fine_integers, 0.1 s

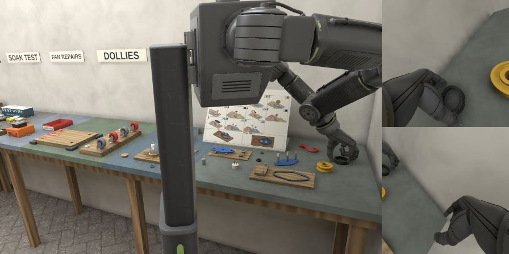R 425 21 139, 0 0 -100, 95 -31 0, 25, tips 12 14 104, 13 65 105, 5 37 62, -8 34 55, -18 32 50. L 591 258 28, 0 0 -100, -76 65 0, 71, tips 13 3 104, 18 -79 107, 3 -82 105, -10 -83 103, -23 -81 89. Base. Camera -100 -743 543, 6 95 -32, 100 -8 -5
42459,2125,13926,-25473,-18386,-48,2459,1203,1374,10450,1253,6505,10507,541,3682,6218,-796,3384,5521,-1790,3246,4968,59150,25753,2807,13165,-28484,-19,7138,1257,326,10420,1771,-7909,10708,328,-8234,10526,-1018,-8286,10253,-2291,-8143,8914,0,0,0

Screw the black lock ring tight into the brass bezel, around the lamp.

42442,2142,13926,-25474,-18389,-45,2494,1214,1384,10450,1257,6479,10507,542,3651,6224,-800,3307,5468,-1755,3243,4898,59120,25749,1358,13243,-28497,-39,7121,1253,316,10423,1767,-8242,10565,325,-8202,10527,-1020,-8267,10255,-2317,-8302,8907,-2,-9,-1
